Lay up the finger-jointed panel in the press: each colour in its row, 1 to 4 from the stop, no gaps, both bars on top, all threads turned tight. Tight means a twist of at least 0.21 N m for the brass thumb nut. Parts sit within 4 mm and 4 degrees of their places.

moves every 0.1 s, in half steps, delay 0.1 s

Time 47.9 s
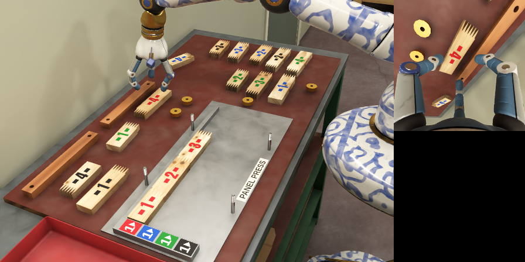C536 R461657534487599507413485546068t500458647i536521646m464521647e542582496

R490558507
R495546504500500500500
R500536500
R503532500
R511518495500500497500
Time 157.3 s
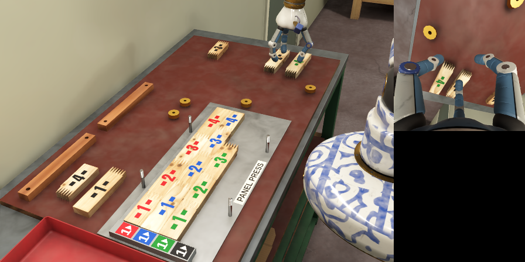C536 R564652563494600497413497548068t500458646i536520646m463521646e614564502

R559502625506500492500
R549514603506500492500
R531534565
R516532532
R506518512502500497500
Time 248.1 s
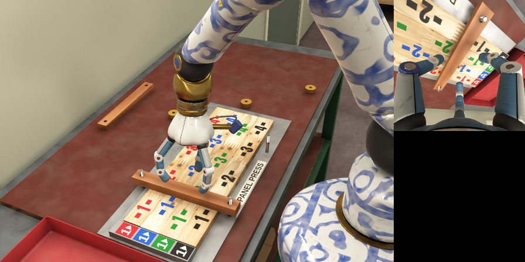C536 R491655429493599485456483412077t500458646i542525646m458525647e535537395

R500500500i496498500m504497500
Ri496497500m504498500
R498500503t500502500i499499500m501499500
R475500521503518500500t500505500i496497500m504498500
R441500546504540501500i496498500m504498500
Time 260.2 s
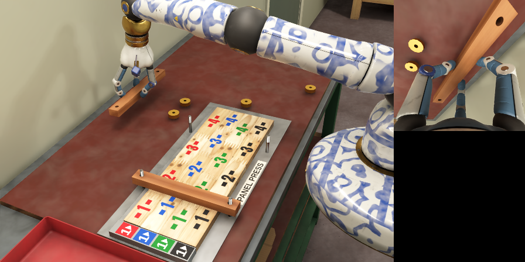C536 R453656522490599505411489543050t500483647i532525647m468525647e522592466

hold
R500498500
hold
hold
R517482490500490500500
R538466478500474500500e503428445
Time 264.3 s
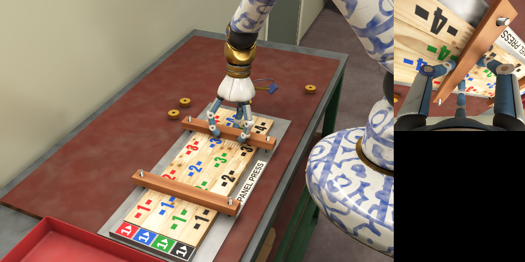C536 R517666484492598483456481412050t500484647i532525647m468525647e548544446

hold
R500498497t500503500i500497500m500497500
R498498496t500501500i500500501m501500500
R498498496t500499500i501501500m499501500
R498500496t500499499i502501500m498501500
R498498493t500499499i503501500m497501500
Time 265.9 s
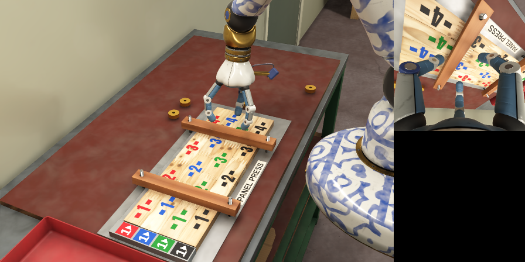C536 R516655482491598483456481412076t500459646i542524647m459524646e554539442

Ri496498500m504498500
R498500503500502500500t500503500i498499500m502499500
R470502528504518495500t500506500i495497500m505497500
R435504554506536492500i490494500m509494500
R407506576507550488500t500506500i490494500m510494500
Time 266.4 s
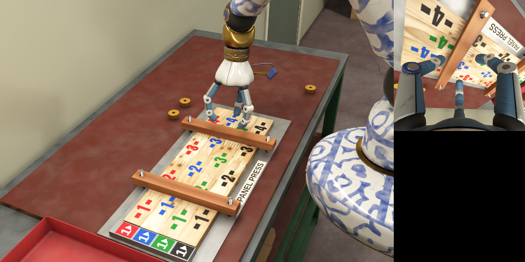C536 R516655483492598484455482413067t500461647i537522647m464521647e552540442

R397504586508558489500t500506500i495497500m504498500e417578518
R394504591511562488500t500502500m501500500e421586526
R394504591512562491500t500505498i494496498m506497498
R404506583512556494500t500501500i498499500m502499500
R419506570510546497500t500503499i497498499m503498499
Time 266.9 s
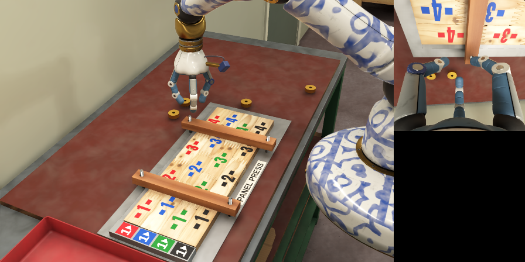C536 R489656507499600495415496448046t500470646i527516646m473516646e531561448

R451502543507528500500t500499501i501501501m499500501
R480500517504512501500
hold
hold
R502528501500500503500
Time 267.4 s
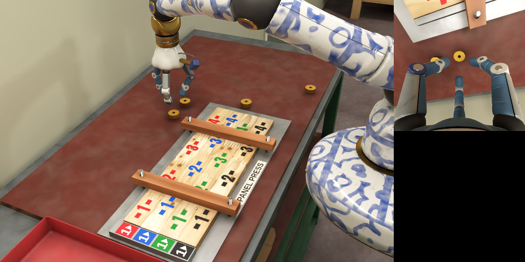C536 R478657516501600500405501468044t500470647i526515647m474515647e525573454

R502556501
R501562498
R501548498
R500538500
R500532500
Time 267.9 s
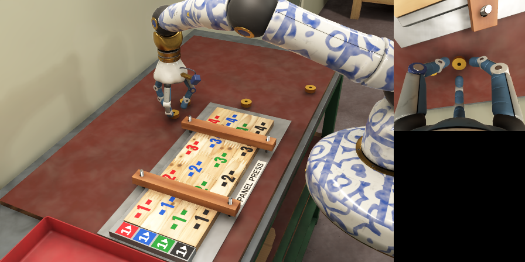C536 R478668516500600500405500468044t500470647i526515647m474515647e523578454

R500518500
hold
hold
R500500500
Rt500503500i497498500m503499500
Rt500506500i492495500m508496500
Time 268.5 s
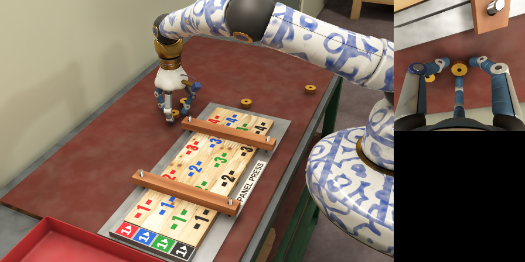C536 R478672516500600500405500468044t500470647i526515647m474515647e522580455

Ri495497500m505498500
Rt500506500i495497500m505497500
Rt500505500i496498500m504498500
Rt500504499i495497498m505497498
Rt500506497i491495496m508495496
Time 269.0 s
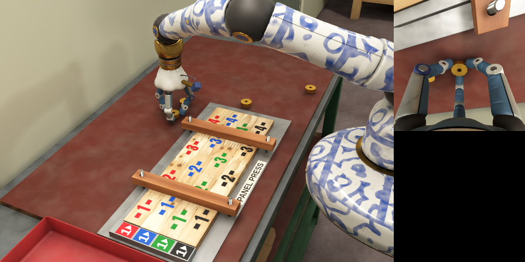C536 R478672516500600500405500468029t500478647i519511647m481511647e522580455

Rt500508496i488493494m511493494
R500496500
R500482500
R500462500m510495496
R500440500i490494495
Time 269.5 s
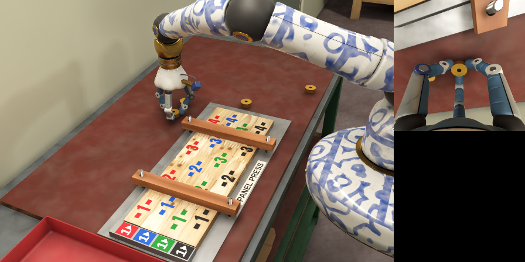C536 R478671516500600500405500468026t500479646i518510646m482510646e523579454

R500428500
R500430500
R500442500
R500464500
hold
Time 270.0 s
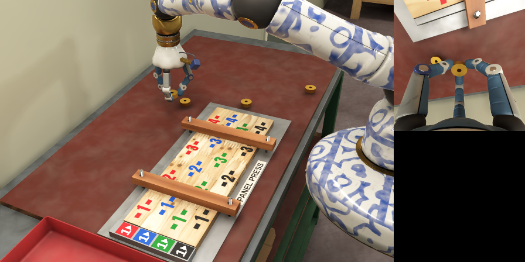C536 R478655516499600500405499468026t500479646i518510646m482511646e526572453

hold
hold
hold
R508498479500460500500
R516498457500422500500e519458477
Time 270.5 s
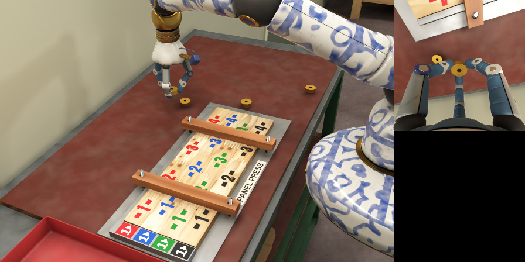C536 R478653516500600500405500468026t500479646i518510646m482511646e526572453

R520498445500404500500e526450475
R517498446500402500500e526454475
R517498446501402498500e527456477
R519498444501402498500e527460477
R520498445500404500500e521468471
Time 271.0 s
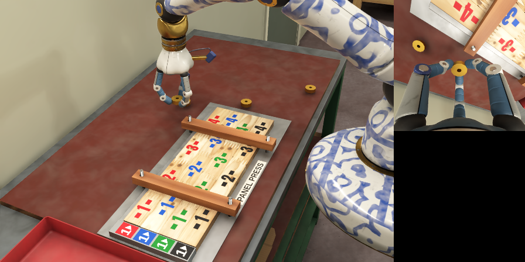C536 R482653504499600500457500410026t500479646i518510646m482511646e532560447

R519500447498404499500e520472470
R519498447500404500500e518476469
R519498447500402500500e517478463
R520498445501402498500e520480465
R519498447501402498500e522478469
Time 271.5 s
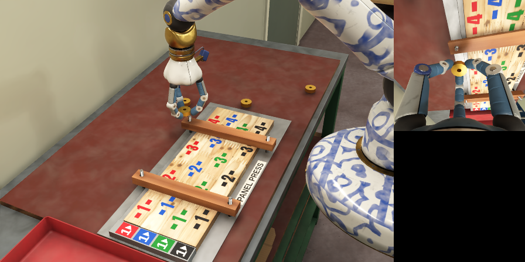C536 R488653488499600500550500413026t500479646i518510646m482511646e538552438

R519500447498404499500e521480471
R519498447498404499500e521482471
R519498447498402499500e522482469
R519498447500402500500e524482471
R519500447500404500500e525482473
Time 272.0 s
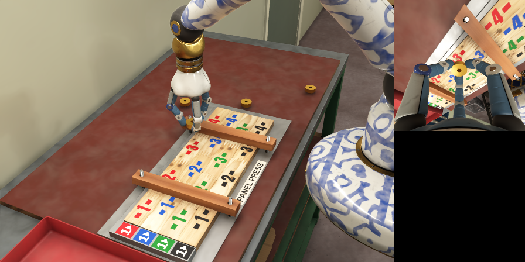C536 R493653474500600500599500483026t500479646i518510646m482511646e544547430

R519500447498404499500e525484473
R519498447498402499500e524486471
R519498447500402500500e524488471
R519498447500404500500e528486479
R519498447500404500500e527486480
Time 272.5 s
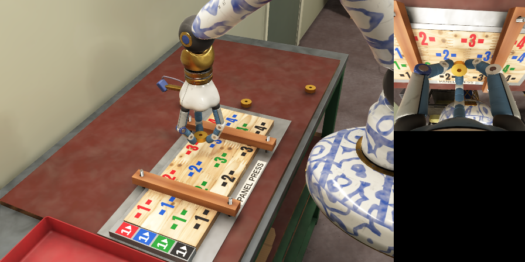C536 R497653460500600500576500565026t500479646i518510646m482511646e550543423

R519498447500402497500e527488477
R517500446500402497500e525490479
R517500446498404499500e527492477
R519498447498404499500m510494495e528490476
R522498447500402500500e528486489
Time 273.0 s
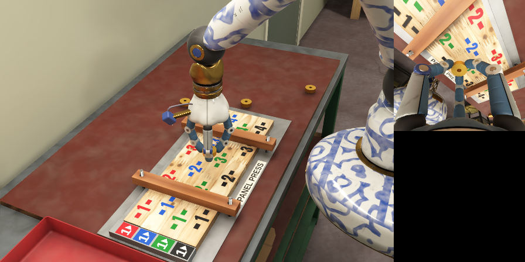C536 R502653446501600500498500600026t500479646i518510646m482511646e558540417

R519498447500402500500
R518500449498404499500
R516500447498404499500
R517498446498404499500
R519498447498404499500
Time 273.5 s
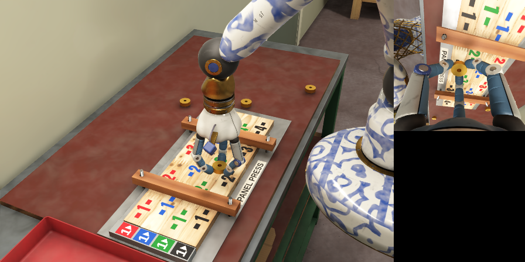C536 R507653432500600501422500562026t500479646i518510646m482510646e565536417

R515498456500426500500
R508498476500462500500
hold
hold
hold
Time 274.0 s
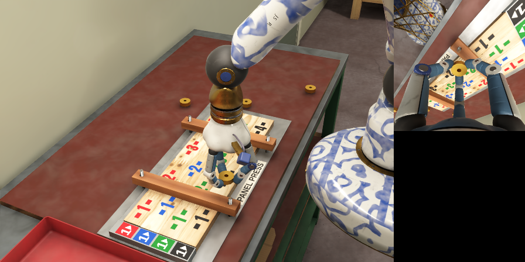C536 R509653425500600501403500523026t500479646i518510646m482510646e568534419

R494498495498528513500
R485496489495554526500
R482492484490572537500
R480492483485578541500
R480492483478580541500e538492488
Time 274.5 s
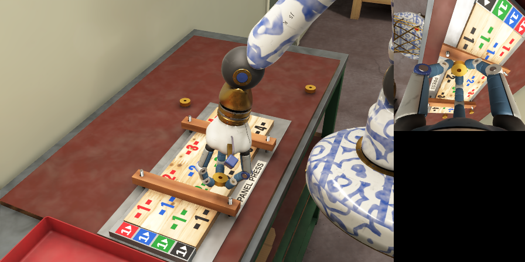C536 R506652423484599500416487553026t500479646i518510646m482510646e573532419

R479494485473576540500e528494489
R482496487472566534500
R484496491473554530500
R486496492473550527500
R485494489466558530500
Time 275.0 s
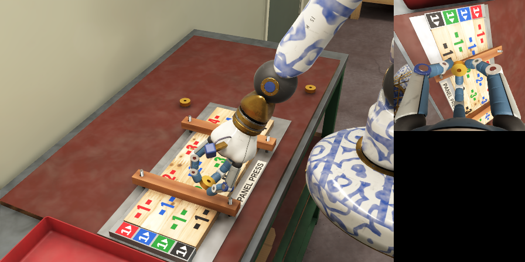C536 R500651419451587499475487596026t500478646i518510646m482510646e578530421

R486492485458568531500
R493494485456578522500
R500498490459582512500
R506500495462584507500
R508500499465586507500e498506469
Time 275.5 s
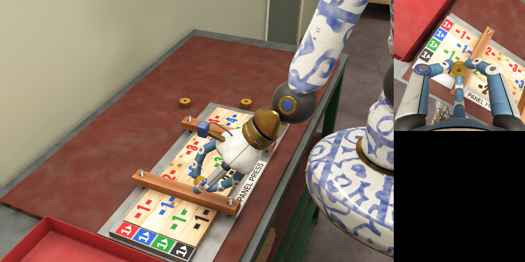C536 R498650417437577510541521589026t500478646i518510646m482510646e574530426

R510502500466586510500
R511502498466584510500
R515504503464576501500i491493495
R519504504463566490500
R520502507463550480500
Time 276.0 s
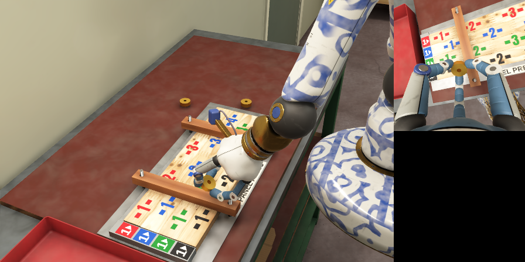C536 R501650417449581528585544529026t500478646i518510646m482510646e573532421

R520502507465536474500
R520504507467528471500
R518504506468526469500
R517504507471528469500
R518506509472528467500
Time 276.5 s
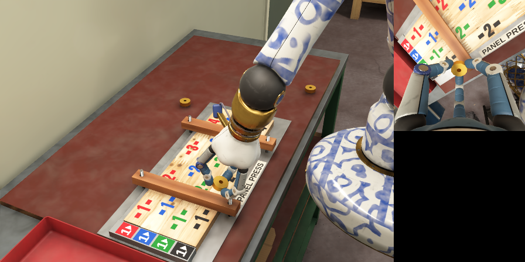C536 R507652418477596514596525489026t500478646i518509646m482510646e572531429

R517506507476526468500
R514504505481522471500
R508502503489514482500
Ri490495496m509494496
hold
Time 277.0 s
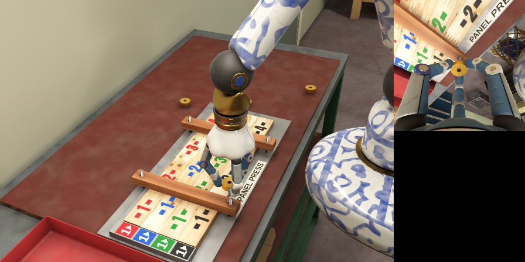C536 R511653419500600500595500468026t500478646i518509646m482510646e566532436

hold
R500498500500470500500
R501500498500444500500
R501518498499446502500
R502534501499464502500
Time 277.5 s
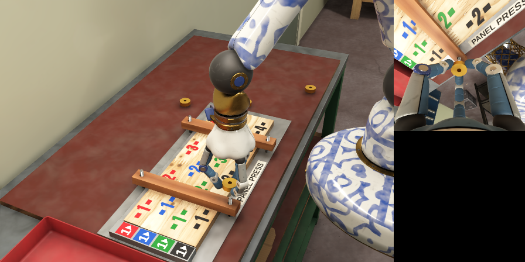C536 R511653419500600500600500493026t500478646i518510646m482510646e565533437

R500526500500482500500
R500510500
hold
hold
R500502500
R500506500
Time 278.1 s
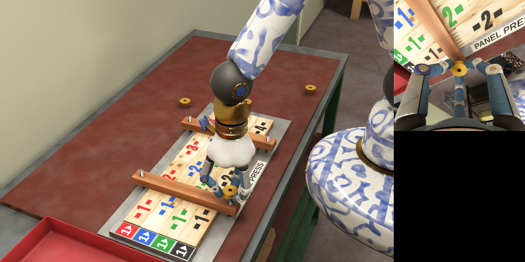C536 R511658419500600500600500504026t500478646i518510646m482510646e562534437

R500510500
R500512500
hold
hold
hold
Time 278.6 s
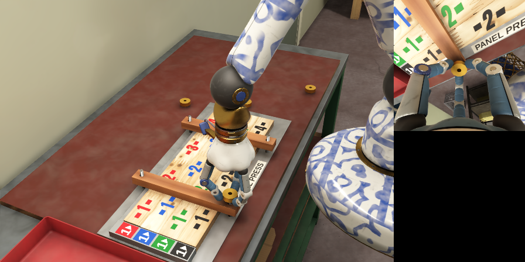C536 R511660419500600500600500504026t500478646i518510646m482510646e560535437

R500508500502546501500
R500514500500590500500
R500510500500612500500
R500504500500612500500e504500468
R500502500500614500500
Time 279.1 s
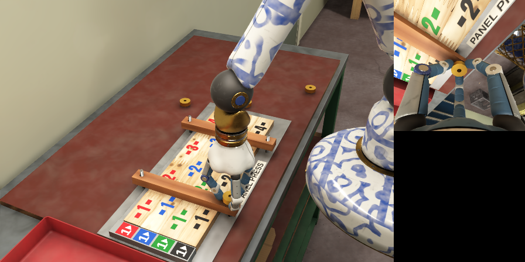C536 R511662419500600500589500454026t500479646i518510646m482511646e560536434

R500500500500614500500
R499500502500614500500
R500502500500614500500
R500502500500614500500
R499502502501612498500
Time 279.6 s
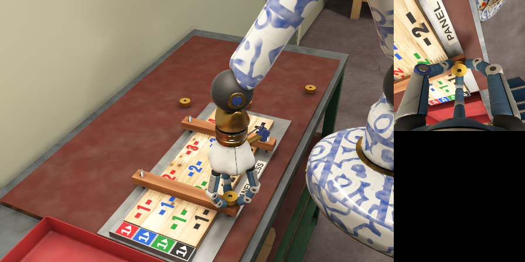C536 R511662419499600500507500400026t500479646i518510646m482511646e561535427

R500502500501612498500e504504468
R500502500500614500500
R500500500500614500500
R499500502500614500500
R499502502500614500500
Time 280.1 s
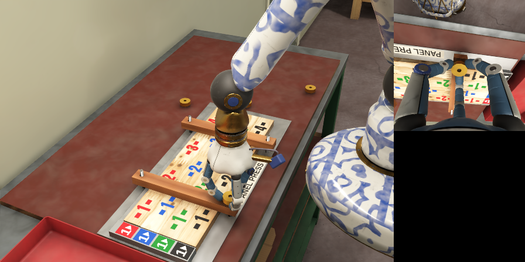C536 R511662419500600500418500442026t500479646i518510646m482511646e562536420

R500502500500612500500e505506466
R500502500500612500500
R500502500500614500500t500508497i489495495m508493496
R500502500500614500500
R500502500500614500500
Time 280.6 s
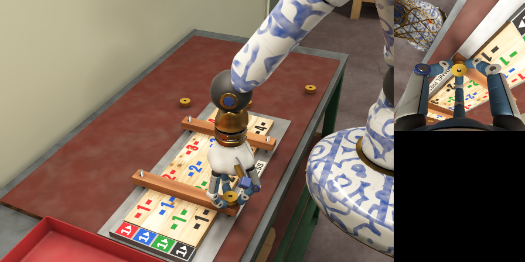C536 R511662419500600500408500540026t500478646i518510646m482510646e564538413

R500500500500612500500e507512460
R502502501500612500500
R500502500500614500500
R500502500500614500500
R500502500500614500500
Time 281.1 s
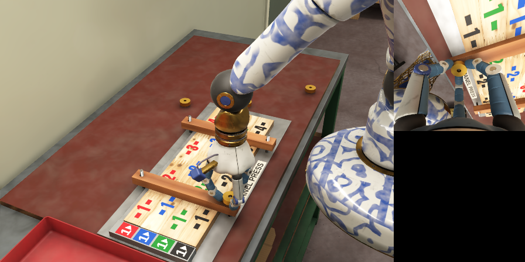C536 R511662419499600499486500599026t500478646i518510646m482510646e565541403

R500502500500612500500e507526453
R500502500501612498500
R500502500501614498500
R500502500500614500500
R500502500502606501500i491494496m510494496
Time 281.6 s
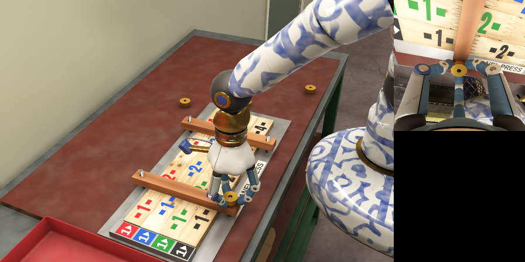C536 R511662419499600500577501563026t500479646i517510646m481510646e567547392

R500500500500568500500
R500500500500526500500
hold
hold
R499502502t500506498i493495497m508495497
